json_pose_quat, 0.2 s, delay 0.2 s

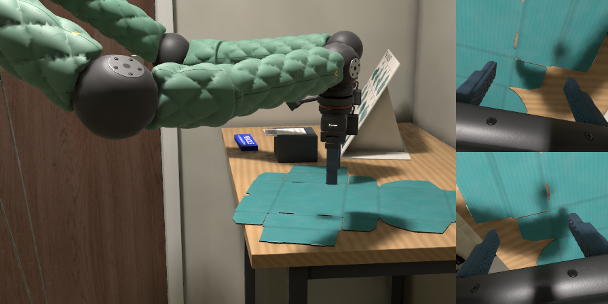R 849 58 113, -1 4 -100, 7 100 4, 91. L 870 368 114, -1 -5 -100, 7 100 -5, 90. Base. Camera 828 -1206 471, -15 96 -25, 99 15 -2
{"right": {"position": [0.849, 0.058, 0.113], "rotation": [0.003, -0.035, -0.999, -0.019], "gripper": 0.091}, "left": {"position": [0.870, 0.368, 0.114], "rotation": [0.007, -0.036, -0.999, 0.025], "gripper": 0.090}, "base": [0.000, 0.000, 0.000]}

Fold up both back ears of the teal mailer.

{"right": {"position": [0.898, 0.059, 0.023], "rotation": [-0.002, -0.035, -0.999, -0.027]}, "left": {"position": [0.919, 0.358, 0.023], "rotation": [0.002, -0.037, -0.999, 0.031]}}
